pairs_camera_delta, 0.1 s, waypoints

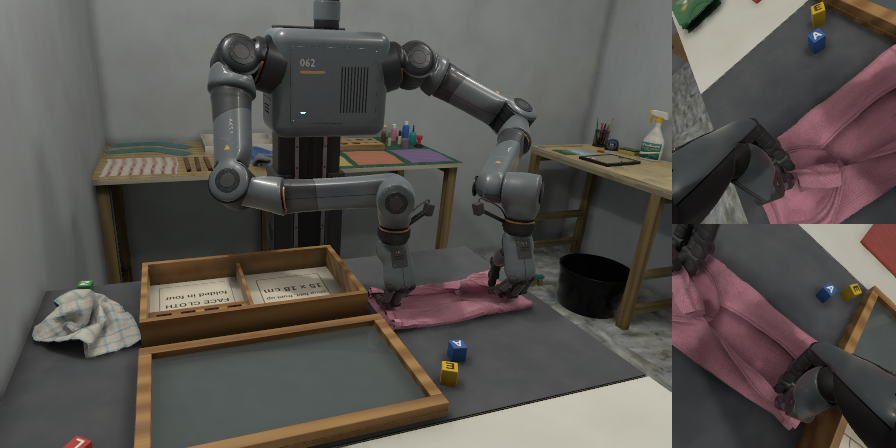R 116 145 1076, -22 57 79, 25 81 -52, 0, tips 15 40 123, 24 55 125, 6 57 124, -13 56 121. L 345 136 1093, -21 61 76, -24 -79 56, 1, tips 16 -37 122, 24 -53 125, 6 -55 124, -13 -57 122. Base. Camera 541, 4 -93 -36

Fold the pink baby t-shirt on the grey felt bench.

R: position x=+1 y=-1 z=-3 rotation rx=-4.2 ry=+0.4 rz=-1.5 grip=+31 thumb thumb_x=+2 thumb_y=-17 thumb_z=+0 index index_x=+2 index_y=+15 index_z=-1 middle middle_x=+0 middle_y=+13 middle_z=+0 ring ring_x=-1 ring_y=+14 ring_z=+0 | L: position x=+1 y=+0 z=-3 rotation rx=-3.6 ry=+0.3 rz=-1.3 grip=+32 thumb thumb_x=+0 thumb_y=+14 thumb_z=+2 index index_x=+2 index_y=-18 index_z=+0 middle middle_x=+0 middle_y=-16 middle_z=+1 ring ring_x=-1 ring_y=-13 ring_z=-1 | base forward=+0 left=+0 turn_left=+0.0
